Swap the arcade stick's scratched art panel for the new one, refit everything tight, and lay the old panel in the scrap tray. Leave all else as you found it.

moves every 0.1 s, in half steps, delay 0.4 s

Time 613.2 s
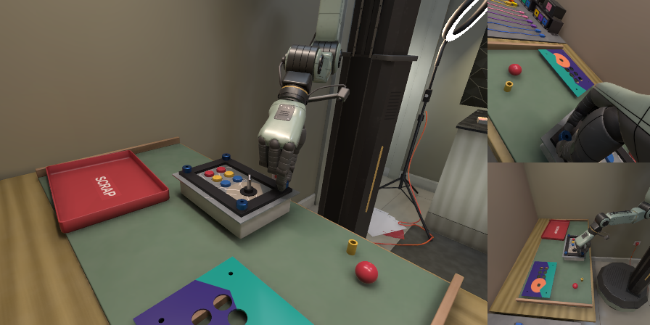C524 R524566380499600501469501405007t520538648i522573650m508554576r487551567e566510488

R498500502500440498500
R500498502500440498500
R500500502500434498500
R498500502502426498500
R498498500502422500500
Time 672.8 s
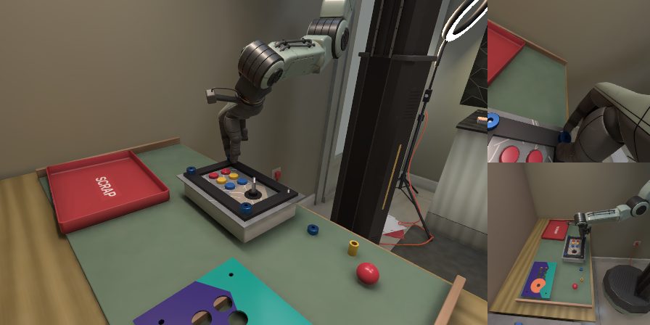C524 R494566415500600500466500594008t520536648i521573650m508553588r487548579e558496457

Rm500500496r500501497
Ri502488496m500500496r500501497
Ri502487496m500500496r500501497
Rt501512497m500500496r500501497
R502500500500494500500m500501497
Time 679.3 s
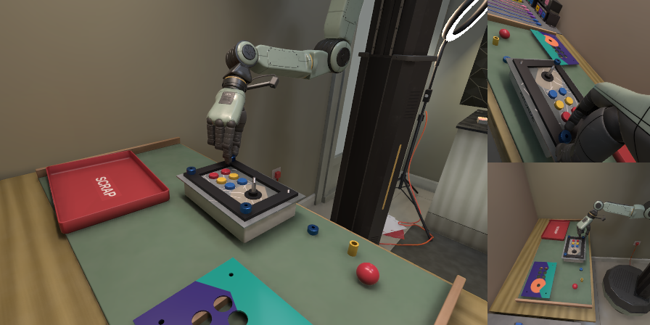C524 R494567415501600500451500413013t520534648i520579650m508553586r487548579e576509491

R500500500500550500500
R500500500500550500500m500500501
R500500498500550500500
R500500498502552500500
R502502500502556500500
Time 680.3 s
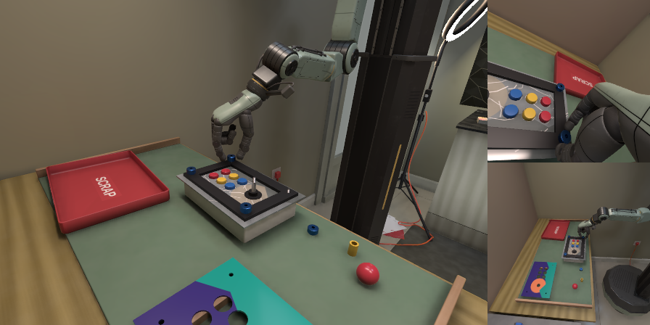C524 R494567415500600500400500490013t520534648i521579650m508552590r487548579e579509488

R500500500500578500500
R500500500502584498500
R500500500502584498500
R500500498502574498500
R500500500500558498500
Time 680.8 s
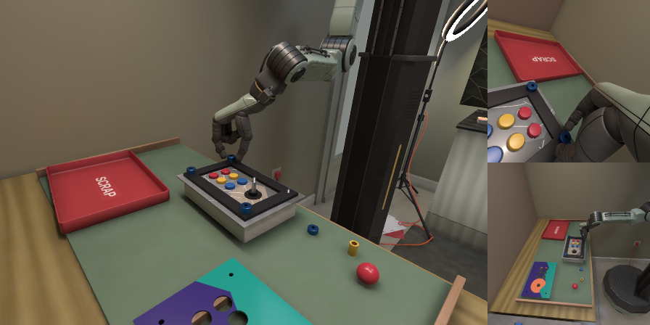C524 R494567415499600499420500560013t520534648i521579650m508552590r487548579e570505472

R500498500500530498500
R500498502500508496500
hold
hold
Rt499501501i500496500
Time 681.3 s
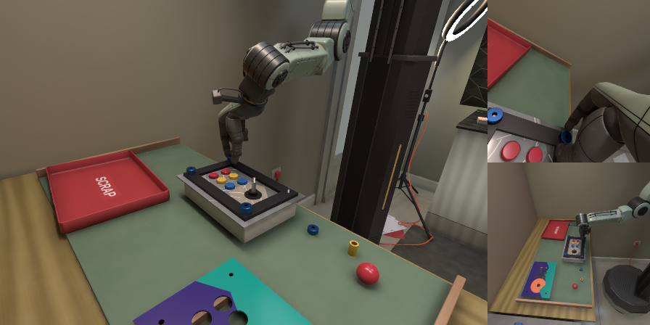C524 R494567415499600500467500594013t520534648i521579650m508552590r487548579e558496457

R500502500t500504501i501494500
R500502500500498500500t500504500i501494500
R500500500500494500500t500506500i501494500
R502500500500490500500t500503499i500497499
R502500500500488500500t500508498i501492497m500500498r500500499
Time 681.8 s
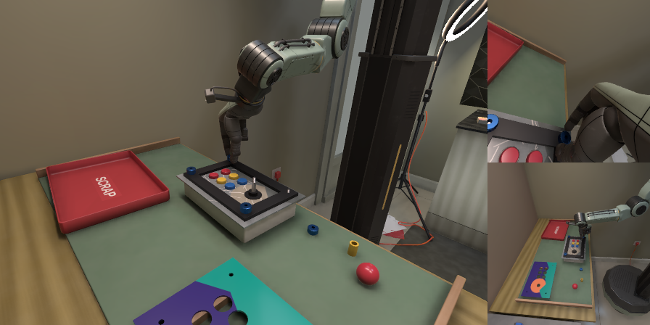C524 R494566415500600500467500595012t520534649i521577651m508552590r487548579e558496457

R500500500500480500500t501512496i502488495m500499496r500500496
R500500500500470500500t500514496i502486496
R500498500500458500500m500500496r500500496
R500498500500450502500m500500496r500500497
R502500500500442502500m500500496r500500497
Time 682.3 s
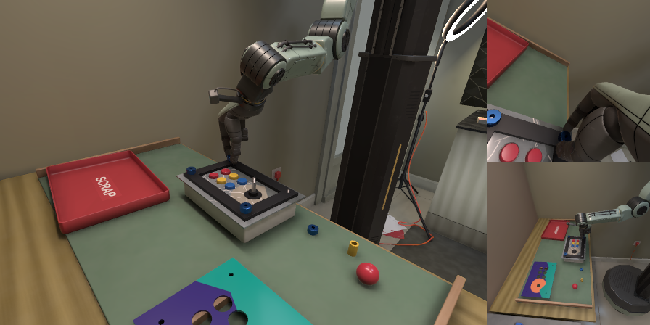C524 R494567415500600500457500590006t520537649i521573650m508552588r487548578e560498459

R502500500498436500500m500500496r500501497
R500500502498436500500m500500496r500501497
R500500502498434500500
R502500500500434500500m500500496r500501497
R502500500498434502500
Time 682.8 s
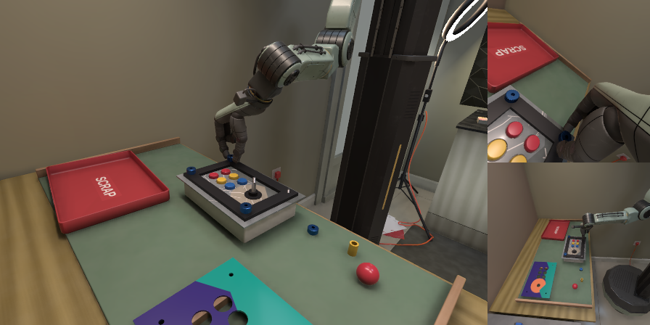C524 R494567415500600501422500563005t520538649i521573651m508552583r487548573e570505472

R502500502498436500500
R502498502498438500500m500502498r500502498
R500500502498440500500
R500500502498444500500
R502500502498446500500
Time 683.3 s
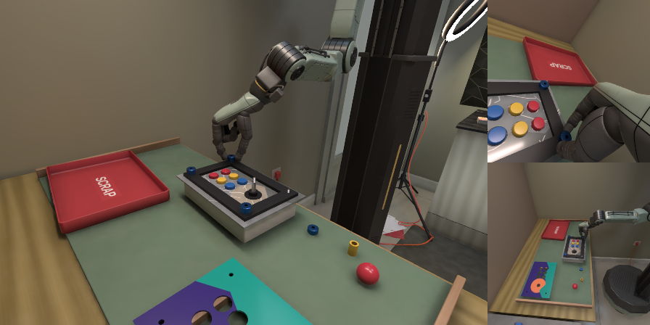C524 R494567415500600500400500505006t519538649i521573651m508552577r487550569e578509487

R502500502498448500500
R500500502500450498500
R500500502500450498500
R502500500498450498500
R502500500498448498500
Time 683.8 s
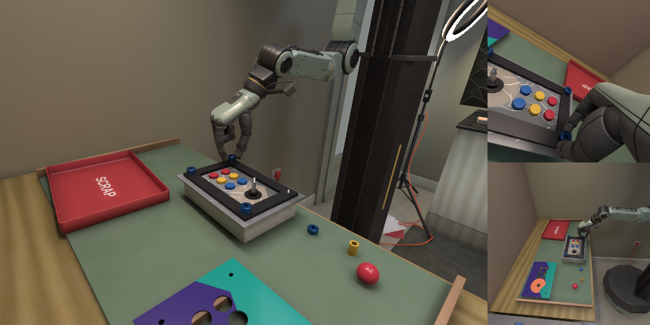C524 R494567415499600500413500451006t519538649i521574651m508554576r487552567e581510493

R500500502500446498500
R500498502500444500500t502511497
R500500502500440498500
R500500502500438498500
R500498502500436498500
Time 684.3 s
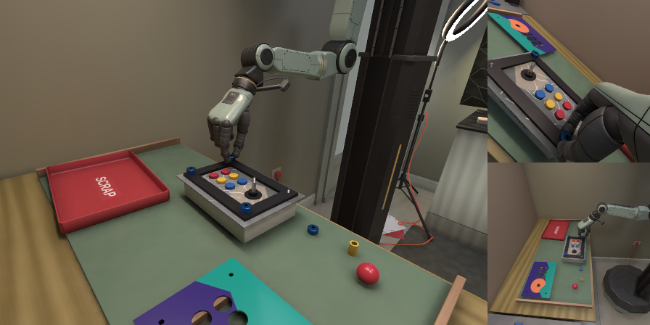C524 R494567415500600500446500416006t519539648i521574651m508554576r487552567e577509492

R500498502500434498500
R500500502502434498500
R500498500502434498500
R500498502502434498500
R500498502500434498500
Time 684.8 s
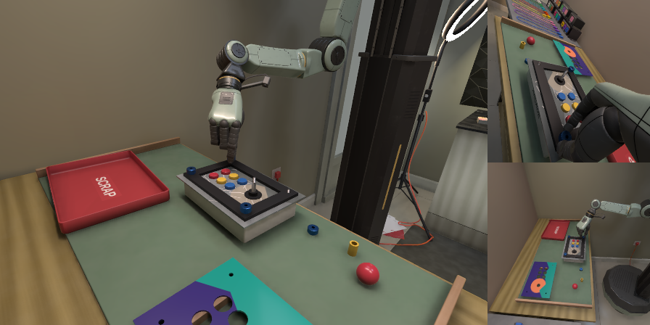C524 R494566415499600499509500400006t519538649i521574651m508554576r487552567e563506486

R500498500500434498500
R500498500502434498500
R500498500502434500500
R500498502502440500500
R500498500502452500500
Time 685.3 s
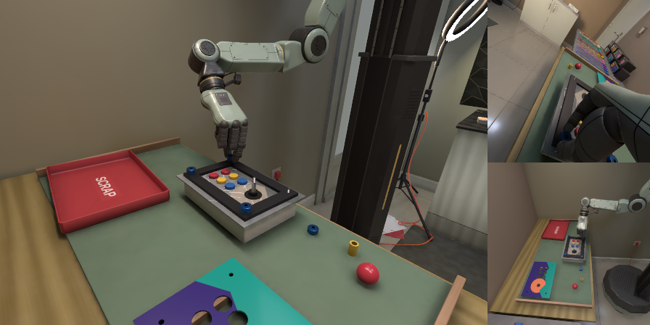C524 R494567415499600499562500421007t519538649i521573651m508554576r487552567e545498476

R500498500500470500500
R500498502500488500500
hold
hold
R500498500500502500500t501509498i501490497
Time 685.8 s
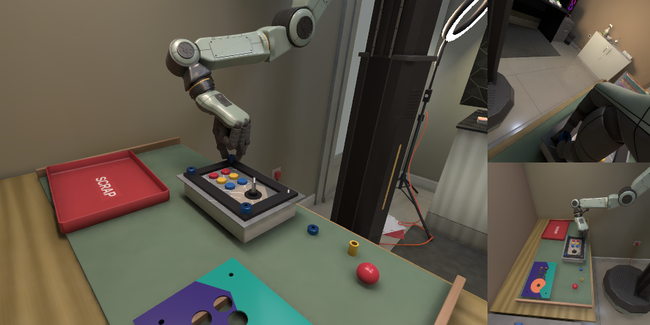C524 R494566415500600500594500465007t520538649i521573651m508554576r487552567e534488465

R500498500500506500500t500503499i500496499
R500500500500514500500t500499500i500501500
R500500500500522500500
R500500502500540500500i500501500
R500500502500560500500t501499500i500501500
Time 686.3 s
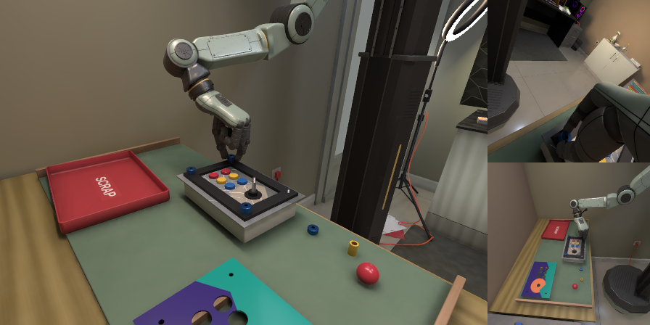C524 R494566415500600500594500465007t519538649i521573651m508554576r487552567e534488465

R500500500500576500500t501497500i500503500
R500500500500586502500t500495500i499505499m500499503r500498504
R500500502500586502500t500497500m500499505r500497507
R502500500498582500500t500499500i499502500m500499510r500497509
R500502500498580500500t500501500r500498507
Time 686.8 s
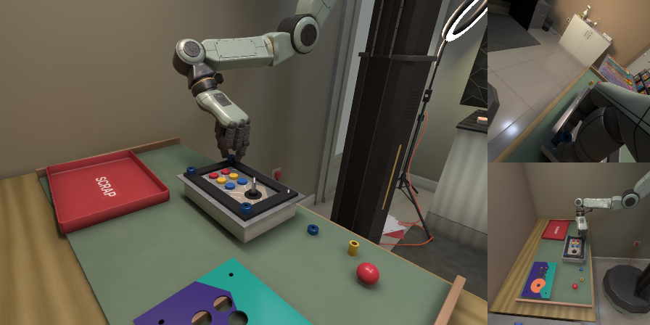C524 R494566415500600501568500427011t519535649i521576651m508554576r487552567e544497475

R500502500498574502500i500499500m500500504r500500505
R500500500500568502500m500500503r500500503
R502500500500564502500m500500503r500500502
R500502500500562502500i500499500
R500502500500556502500m500500503r500500501
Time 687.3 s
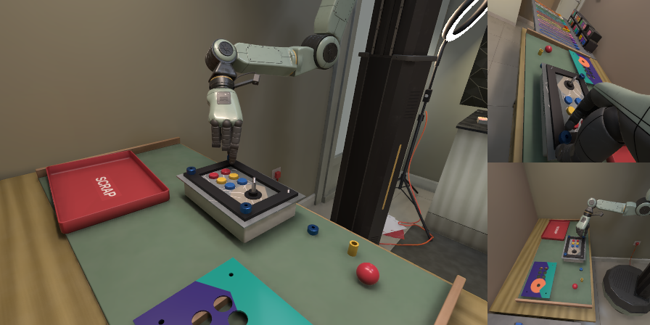C524 R494566415501600500490500400014t519533649i520580650m508552585r487548578e565507487

R500500500500552502500
R500500500500552502500
R500502498502552502500
R500500498502550502500
R502500500500550500500
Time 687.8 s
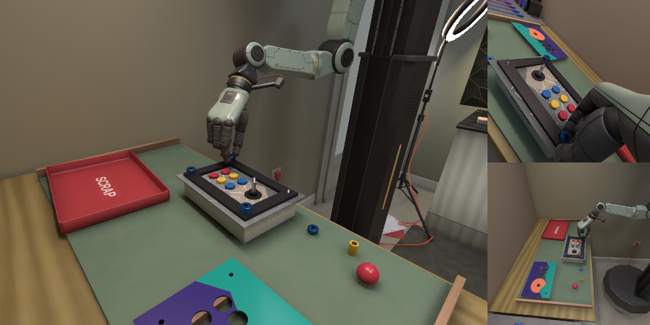C524 R494566415501600499443500418013t519533649i520579650m508552589r487548579e578509492

R500502500500550500500
R500500500500550500500
R500500498500552500500
R500500498500556500500
R500500500500558500500
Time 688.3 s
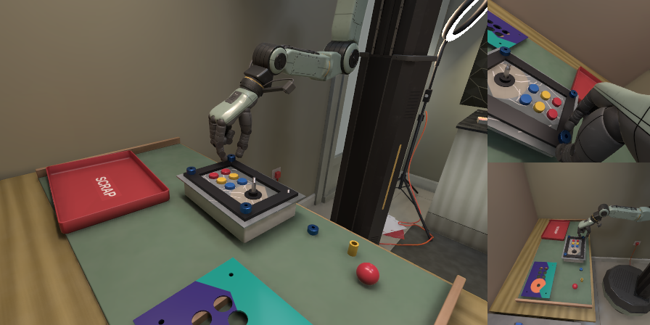C524 R494566415500600500409500459013t519533649i520579650m508552589r487548580e581510493

R500500500502558500500
R500502498502564500500
R500500498500570500500
R500500498500576498500
R500500500502580498500
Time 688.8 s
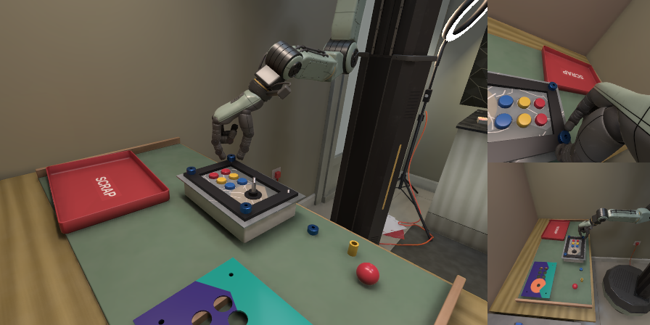C524 R494566416500600500400500507013t519533649i520579650m508552589r487548580e578509486

R500500498502582498500
R500500498502582498500
R500498500502574498500
R500498502500558498500
R500500502500532498500
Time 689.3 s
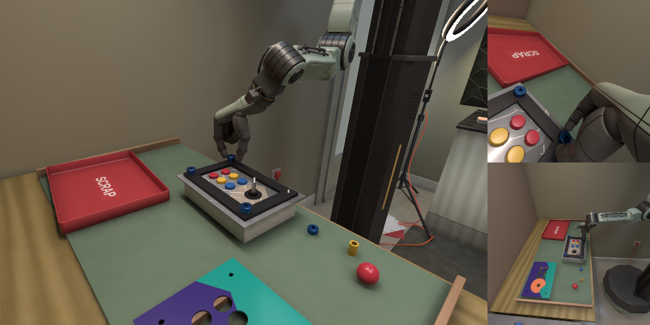C524 R494566415499600499431500572013t519533649i520579650m508552589r487548580e567503468

hold
hold
R500500500
Rt500503500i500497500
Rt500505500i501494500
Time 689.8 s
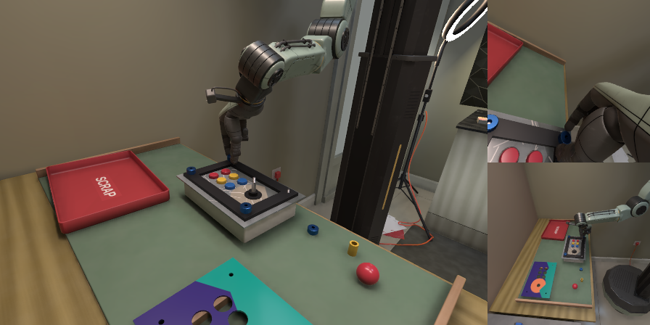C524 R494566415499600500468500595013t519533649i520579650m508552589r487548580e558496457

R500500500500498498500t500505500
R500500500500496500500t500502500i501494500
R500500500500494500500t500502499i500497499
R502500500500490500500t501507498i501493498m500500498r500500498
R500500500500486500500t501512496i502489496m500499496r500500496
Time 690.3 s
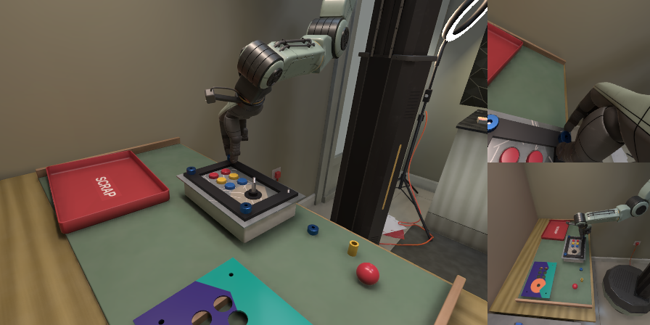C524 R494566415500600500467500595008t519536649i521575651m508552590r487548580e558496457

R500500500500478500500t501514496i502487496
R502500500500468500500m500500496r500500496
R500498500500458500500m500500496r500500497
R500498500498448500500m500500496r500500497
R500500500498440500500m500500496r500500497
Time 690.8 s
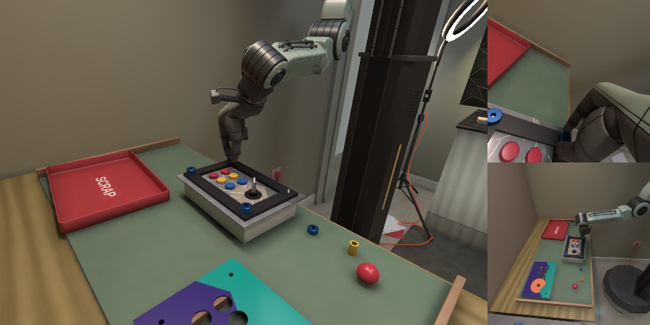C524 R494566415500600500456500590006t520538648i521573650m508552586r487548576e560498459

R502500500500436502500
R502500500500434502500t500512497m500500496r500501497
R500500500498434500500
R500500500498434500500
R502500500498436500500m500501498r500501498
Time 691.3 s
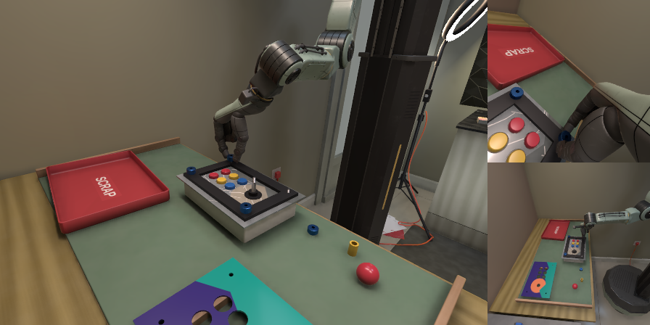C524 R494566415500600501414500550006t520538648i521574650m508552580r487549572e570505473

R500500500498436500500
R500500500498438500500
R502500500498442500500m500501499r499502499
R502500500498444500500
R500500500498446500500
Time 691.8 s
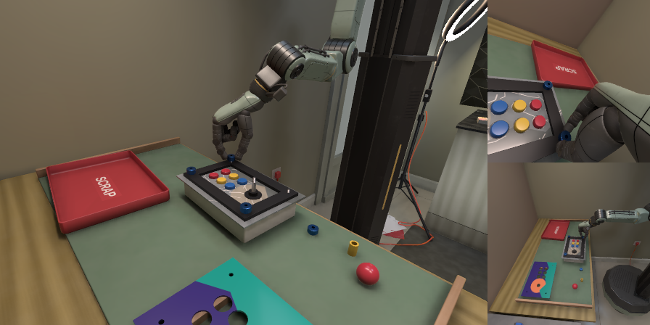C524 R494566415500600501400500496006t520538648i521573650m508553577r487550569e578509487

R500500500498448500500
R500500500500450500500
R500500500500450498500
R500500500500448498500
R500500500500448500500
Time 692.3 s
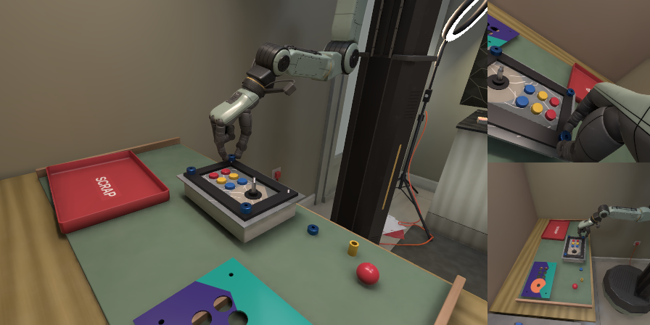C524 R494566415499600500419500441007t520538648i521574650m508554576r486552568e581510493

R500500500500446500500
R502500500500442498500
R502500500500440498500
R500500500500436500500
R500500502500434500500
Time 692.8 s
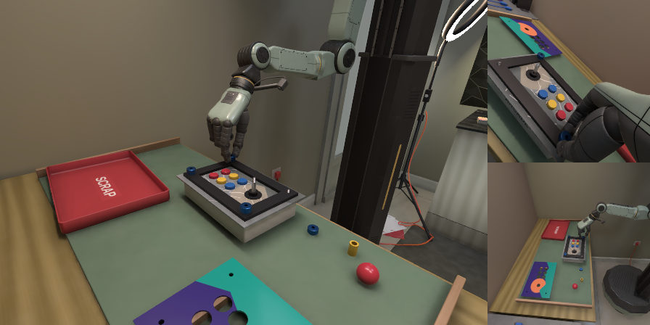C524 R494566415500600500458500409007t520538648i521574650m508554576r486552568e576509491

R500500502500434498500
R500500500500434498500
R500500500500434500500
R500500500502434500500
R500500500502434498500
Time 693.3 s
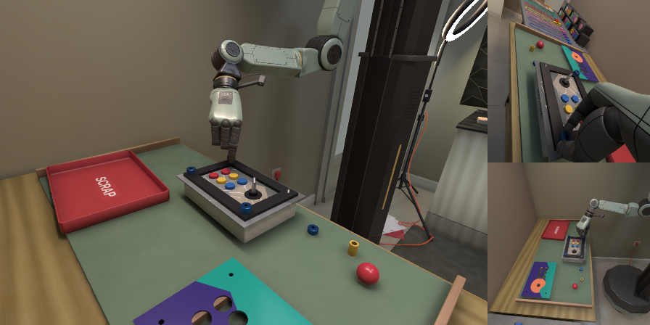C524 R494566415500600500519500402007t520538648i521574650m508554576r486552568e561506485

R500500500502434498500
R500498500500436500500
R500498500500436500500
R500500500502444500500
R500500500502456500500
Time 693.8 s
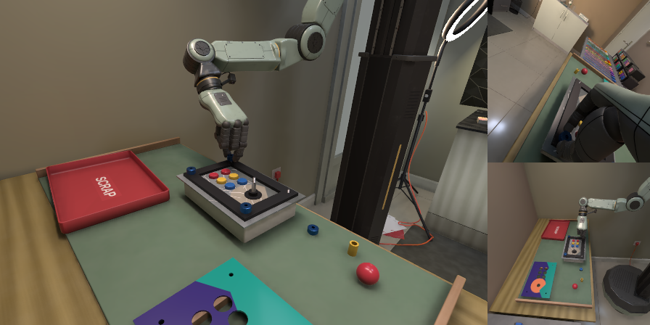C524 R494566415500600500574500433007t520538648i521573650m508554576r486552568e543497475

R500498500500476500500
R500498500500492500500
hold
hold
R500500500500504500500t499507498i501492498
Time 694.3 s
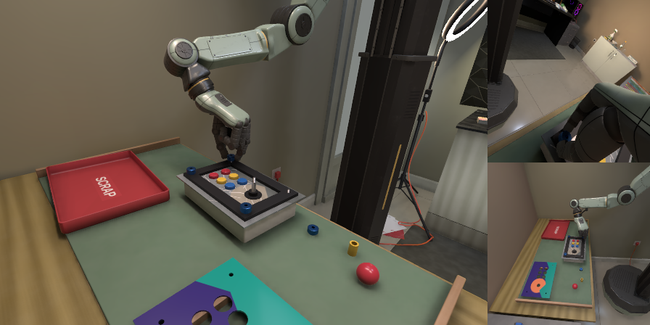C524 R494566415500600500594500467007t520538649i521573650m509554576r486552568e534488465

R500500500500506500500t500501500i500499500
R500500500500512500500t500499500i500501500
R500500500500522500500
R500500500500542500500t500499500i500501500
R500500502500560500500
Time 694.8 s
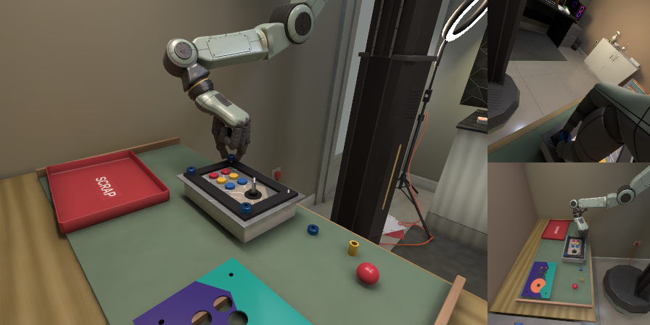C524 R494566415500600500594500465008t520537649i521574650m508554576r486552568e534488465

R500500502500576500500t500497500i499503500
R502500500500584502500i499503500
R502500500500586502500t500498500
R502502500498584500500m500499503r500498503
R500502500498580502500m500500505r501497507
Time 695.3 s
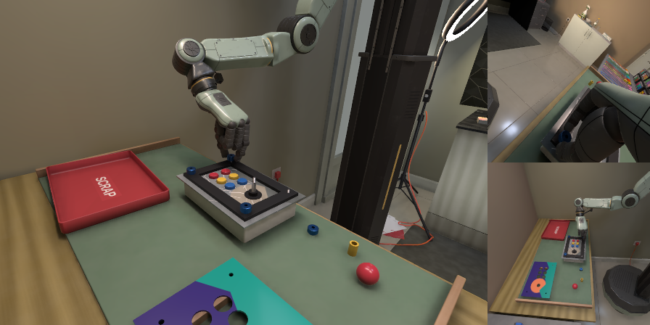C524 R494566415500600501562500421012t519535649i520577651m508554576r486552568e544497475

R500500500500574502500m500497507r501497508
R500500500500566502500m499499508r501498508
R500502500498564502500m499500505
R500502500500562502500m500501505r500500504
R500500500500556502500m500500503
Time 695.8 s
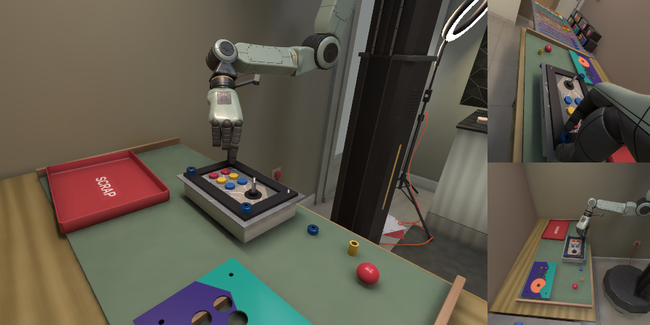C524 R494566415501600501496501400014t519533649i520579651m509553581r487549574e565507487

R500500500500552502500m500500503
R500502500500552502500m500501502
R500502500500552502500
R500500500500550500500
R502500500500550500500
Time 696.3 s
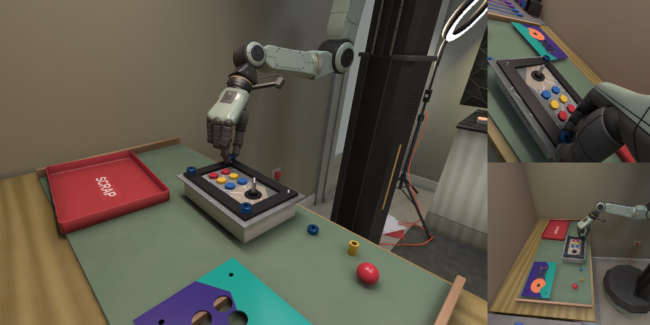C524 R494566415501600500443500418013t519533649i520579651m508552588r487548580e578509492

R500500498502550500500
R500500498502550500500
R500500500500552502500
R500500500500556500500
R500500498500558500500
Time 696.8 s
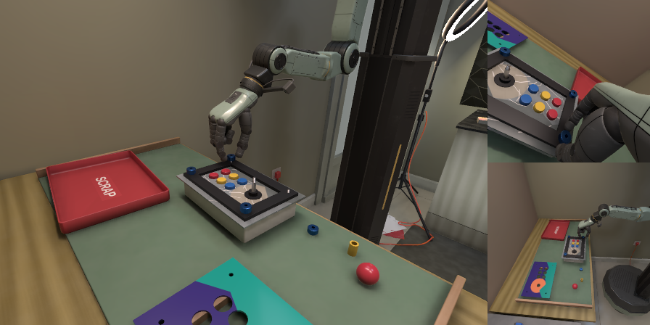C524 R494566415500600500411500455014t519533649i520579651m508553589r487549580e581510493

R500500498500558500500
R500500500502564500500
R500500500502570498500
R500500498500576498500
R500500498500580498500
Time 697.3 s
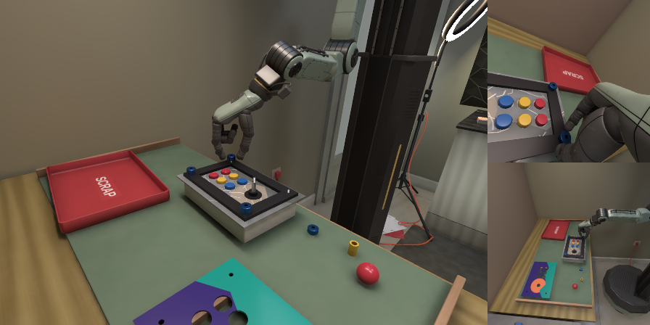C524 R494566415500600499400500507014t519533649i520579651m508553589r487549580e578509486

R500500498502582498500
R500500500502582498500
R500500500502574498500
R500498500502558498500
R500498500500532498500
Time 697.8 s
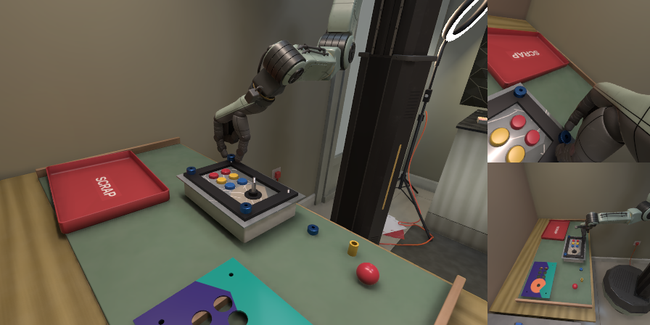C524 R494566415499600499431500572014t519533649i520579651m508553589r487549580e567503468

hold
hold
hold
Rt500503500i501495500
Rt500505500i501493500
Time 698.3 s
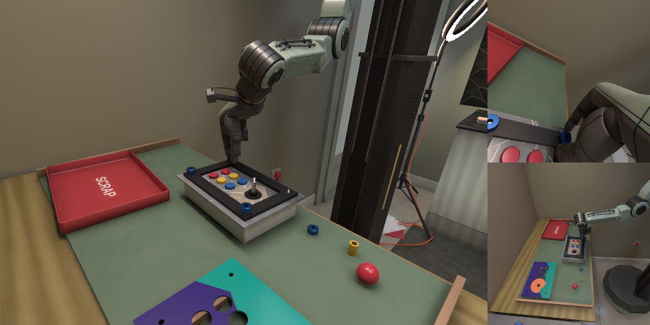C524 R494566415499600500468500595014t519533649i520579651m508553589r487549580e558496457

R500500500500498500500t500505500i501493500
R500500500500494500500t500505500i501495500
R500500500500490500500t500502499i501494498
R500500500500486500500t500507498i501490497m500500498r500500498
R500500500500478500500t501512496i502486495m500500496r500500496
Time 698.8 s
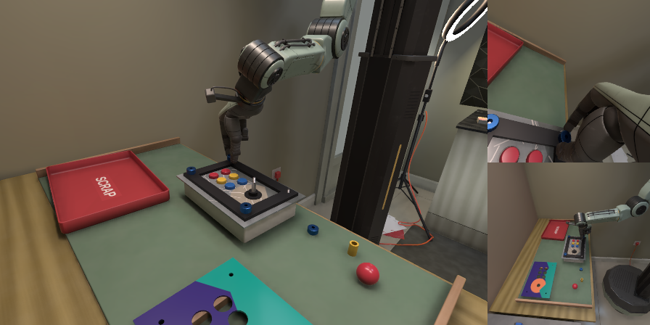C524 R494566415500600500467500594008t519537649i521574651m508553589r487549580e558496457

R500500498500470500500t501513496i502486495
R500500500500460500500t501513496i502485495m500500496r500500496
R502500500500450500500m500500496r500500497
R502500500498442500500m500500496r500500497
R500500500498438500500m500500496r500500497
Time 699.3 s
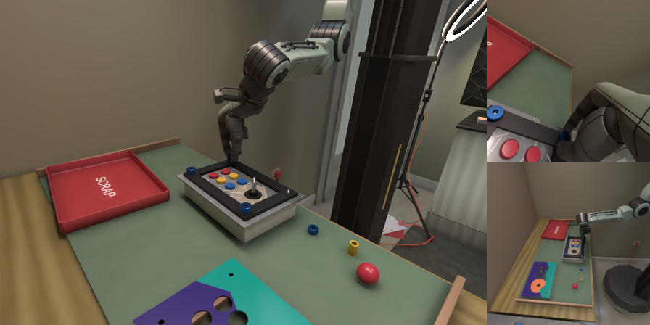C524 R494566415500600500451500587006t520538648i521573650m508553586r487549576e562499461

R500500500500436502500
R502500500500434502500m500500496r500501497
R502500500498434500500
R502500500498434500500m500500497r500501497
R502500500498434500500m500501497r500501498
